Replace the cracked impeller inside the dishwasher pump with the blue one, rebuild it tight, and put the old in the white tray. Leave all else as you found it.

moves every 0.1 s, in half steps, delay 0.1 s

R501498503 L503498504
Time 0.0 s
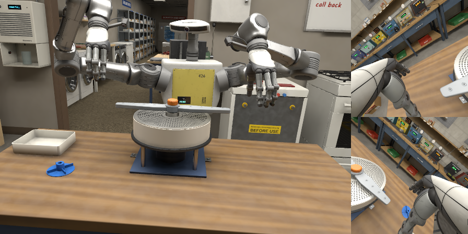C518 R441534464500600500512500401104t509490633i525612635m507613635r489613631e385534534 L563545448500600500488500599104t509510633i525388635m506387635r489387631e631527518

R501494503 L503494504
R503482504e503486495 L501482503e496486498
R503466504e503470495 L501466503e497470496
R503450504e503456495 L503452504e497456496
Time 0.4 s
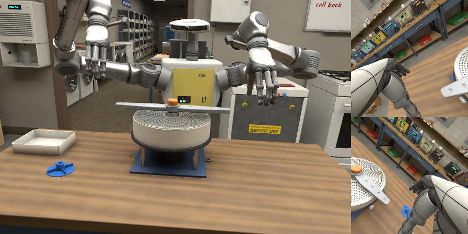C518 R441531464500600500512500401104t509490633i525612635m507613635r489613631e385531534 L563542448500600500488500599104t509510633i525388635m506387635r489387631e631524518

R501442503e505450494 L503442504e496450498
R502444501e506452492 L502444501e495452497
R502450501e503456493 L502450501e496456498
R504452502e503456495 L501454503e499458497
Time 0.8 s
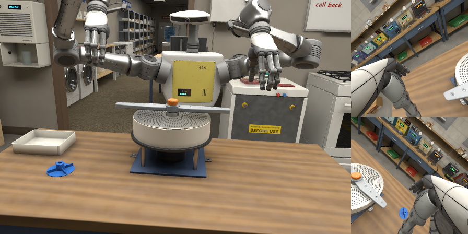C518 R441520464500600500512500401104t509490633i525612635m507613635r489613631e386521533 L563531448500600500488500599104t509510633i525388635m506387635r489387631e631514518

R503452504e502456496 L503452504e499456497
R502452505e502456496 L503452504e499456497
R503454504e501456498 L503456504e499458497
R503464504e497460501 L501466503e501464498
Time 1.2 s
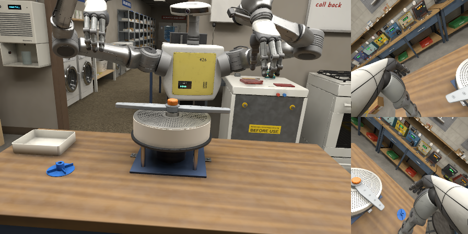C518 R441510464500600500512500401104t509490633i525612635m507613635r489613631e386511533 L563522448500600500488500599104t509510633i525388635m506387635r489387631e631504518

R501480503e498478499 L501482503e501480498
R501494503
hold
hold
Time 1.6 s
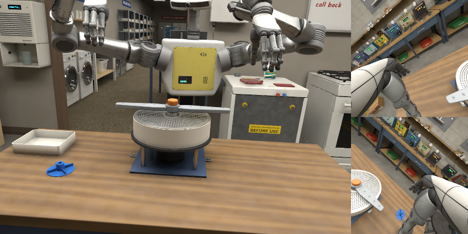C518 R441508464500600500512500401104t509490633i525612635m507613635r489613631e385508534 L563520448500600500488500599104t509510633i525388635m506387635r489387631e631502518

hold
L503496504
B505496493
B514486477
B525474459
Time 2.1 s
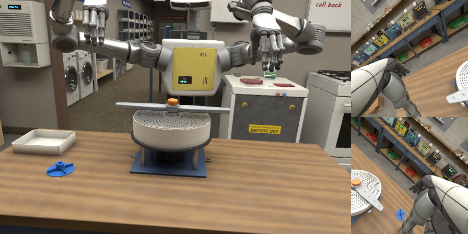C518 R439507465499600500510500401104t509490633i525612635m507613635r489613631e381508535 L561519447499600500489500599104t509510633i525388635m506387635r489387631e627501513

B532466448
B532466447
B526472457
B514485476
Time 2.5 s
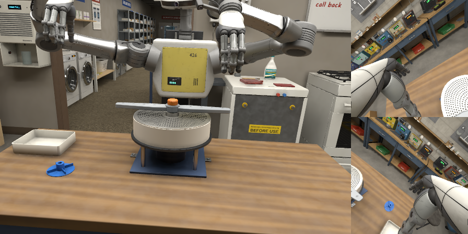C518 R409509462500600501498501400104t509490633i525612635m507613635r489613631e365508540 L528520430500600501502499600104t509510633i525388635m506387635r489387631e606502491

hold
hold
hold
hold
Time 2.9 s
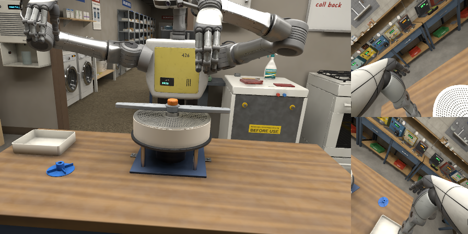C518 R403507465499600499494499400104t509490633i525612635m507613635r489613631e359508543 L520519428499600500506500600104t509510633i525388635m506387635r489387631e599501484

hold
hold
hold
hold
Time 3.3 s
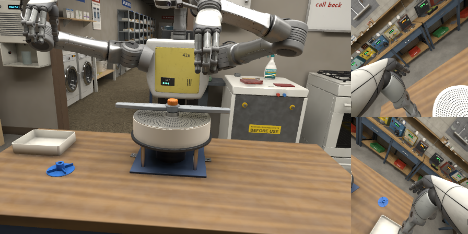C518 R400508464500600500494500400104t509490633i525612635m506613635r489613631e358508543 L517520426500600500506500600104t509510633i525388635m506387635r489387631e598501483

hold
hold
hold
Lr500504501
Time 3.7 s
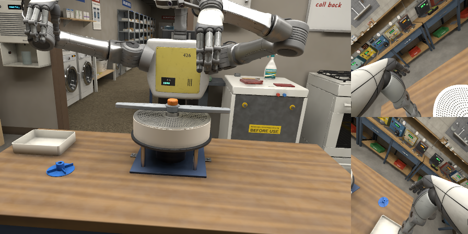C518 R401508464500600500494500400104t509490633i525612635m507613635r489613631e358508543 L518520427500600500506500600104t509510633i525388635m506387635r489387631e598501483

Lr499525499
Li501500500r499561478
Lr500563450
Lr502540444
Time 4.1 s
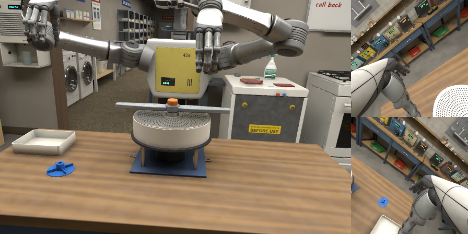C518 R401508464500600500494500400104t509490633i525612635m507613635r489613631e358508543 L518519427500600500506500600104t509510633i525388635m506387635r487433622e598501483

Lr502511462
Lr501500486
Lr500499496
hold
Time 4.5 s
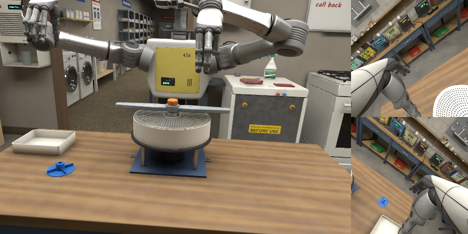C518 R401508464500600500494500400104t509490633i525612635m507613635r489613631e358508543 L518519427500600500506500600104t509510633i526388635m506387635r489456572e598501483

Rr500496501 Lr500500499
Rr499475498
Ri501500500r499439478
Rr500437450
Rr502460445
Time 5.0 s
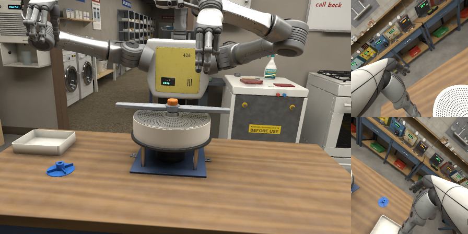C518 R401508464500600500494500400104t509490633i525612635m507613635r487567621e358508543 L518519427500600500506500600104t509510633i526388635m506387635r489456571e598501483

Rr502489462
Rr501500486
Rr500501496
Re500498500
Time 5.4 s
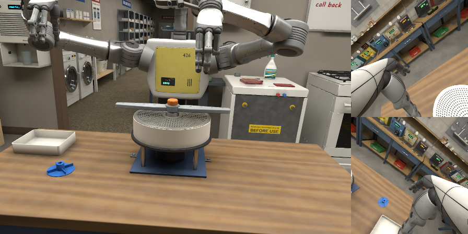C518 R401508464500600500494500400104t509490633i526612635m507613635r489543573e358508543 L518519427500600500506500600104t509510633i526388635m506387635r489456571e598501483

Rr500500499e498478517
Re499460530
Re499458535
Re503456530
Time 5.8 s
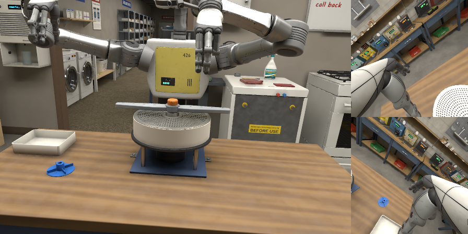C518 R401508464499600500494500400104t509490633i526612635m507613635r489543571e358502549 L518520427500600500506500600104t509510633i526388635m506387635r489456571e598501483

Re504460529
Re504466524
Re506468521
Re506468519
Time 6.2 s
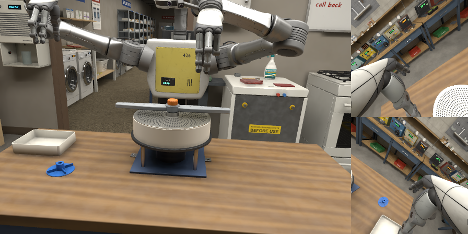C518 R401508464499600500494500400104t509490633i526612635m507613635r489543571e358495553 L518519427500600500506500600104t509510633i526388635m506387635r489456571e598501483

Re506474516
Re507474512
Re507476512
Re508476511
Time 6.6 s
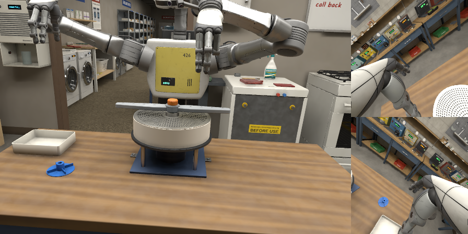C518 R401508464500600500494500400104t509490633i526612635m507613635r489543571e360489558 L518519427500600500506500600104t509510633i526388635m506387635r489456571e598501483

Re508476511
Re507478508
hold
hold
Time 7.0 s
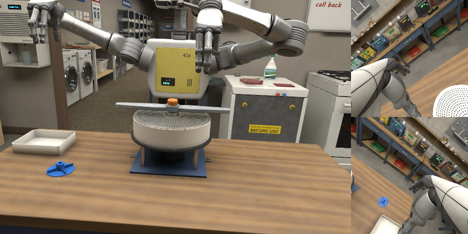C518 R401508464500600500494500400104t509490633i526612635m507613635r489543571e361485561 L518519427500600500506500600104t509510633i526388635m506387635r489456571e598501483

hold
hold
Re497512488
Re495520482
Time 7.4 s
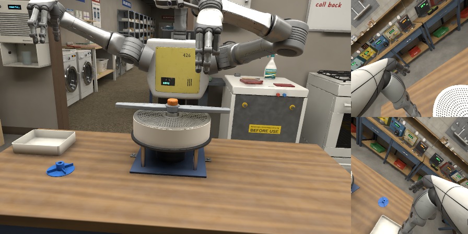C518 R401508464500600500494500400104t509490633i526612635m507613635r489543571e361485561 L518519427500600500506500600104t509510633i526388635m506387635r489456571e598501483

Re494524479
Re495524478
Re494528475
Re494528475
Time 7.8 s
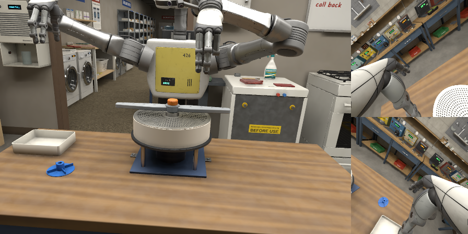C518 R401508464500600500494500400104t509490633i526612635m507613635r489543571e359490557 L518519427500600500506500600104t509510633i526388635m506387635r489456571e598501483

Re496530471
Re496532471
Re497534470
Re498536468
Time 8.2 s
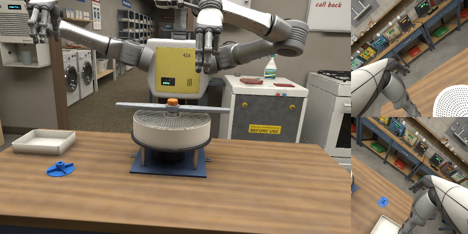C518 R401508464500600500494500400104t509490633i526612635m506613635r489543571e358497553 L518520427500600500506500600104t509510633i526388635m506387635r489456571e598501483

Re499542462
Re500546458
Re503550453
Re505544458
